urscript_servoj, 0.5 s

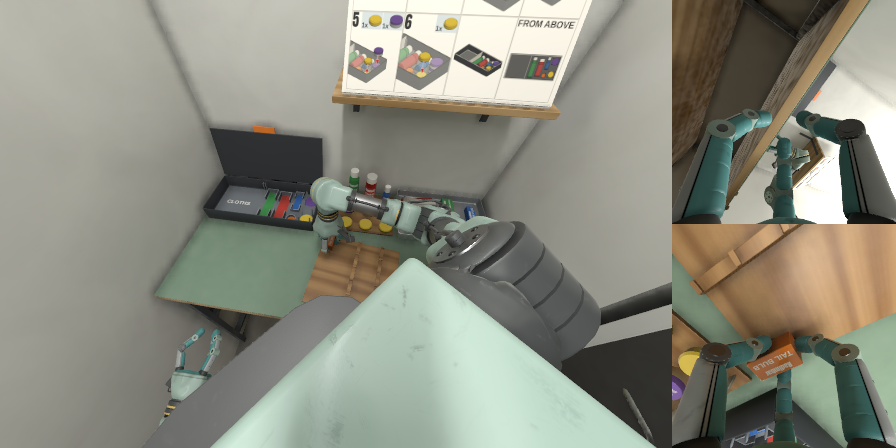R joints 23 44 -33 102 89 -119 9, 421 -327 834, 0 0 -100, 44 90 0, 30, tips 0 -25 146, 19 11 145, -19 11 146. L joints -1 19 -22 64 -48 55 -91, 439 111 777, 66 -75 0, 66 58 49, 33, tips 0 25 147, 21 -12 147, -22 -12 147. Torso joints 475. Base. Head -42 52. Camera 80 -51 1504, 46 -41 -79, -67 -74 0
servoj([0.4008, 0.7663, -0.5792, 1.7886, 1.5557, -2.0789, 0.1534]) # right
rq_move(201) # right
set_thumb([0.000, -0.025, 0.146]) # right
set_index([0.019, 0.011, 0.145]) # right
set_middle([-0.019, 0.011, 0.146]) # right
servoj([-0.0097, 0.3305, -0.3878, 1.1120, -0.8382, 0.9662, -1.5861]) # left
rq_move(195) # left
set_thumb([0.000, 0.025, 0.147]) # left
set_index([0.021, -0.012, 0.147]) # left
set_middle([-0.022, -0.012, 0.147]) # left
set_torso([0.475])
set_base([0.000, 0.000, 0.0000])
set_head([-0.7329, 0.9077])

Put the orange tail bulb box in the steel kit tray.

servoj([0.4507, 0.8623, -0.6080, 1.9080, 1.7026, -2.1444, 0.2796]) # right
rq_move(228) # right
set_thumb([0.000, -0.016, 0.143]) # right
set_index([0.008, 0.005, 0.140]) # right
set_middle([-0.007, 0.003, 0.140]) # right
set_base([0.000, 0.000, -0.0003])
